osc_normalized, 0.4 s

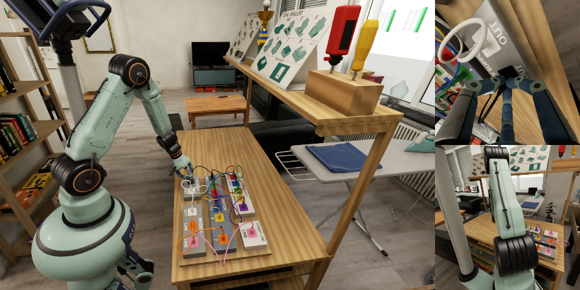R 346 262 893, 36 -2 -93, -42 89 -18, 6, tips 0 -13 146, 5 2 142, -12 6 146. Base. Camera 358 -597 1580, 13 86 -50, 99 -15 0

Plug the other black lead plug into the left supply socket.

[-0.016, -0.001, -0.001, 0.000, 0.000, 0.000, 1.00, 0.000, 0.000, 0.000, 0.017, 0.010, 0.013, 0.000, 0.000, 0.000, 0.000, 0.000, 0.000]
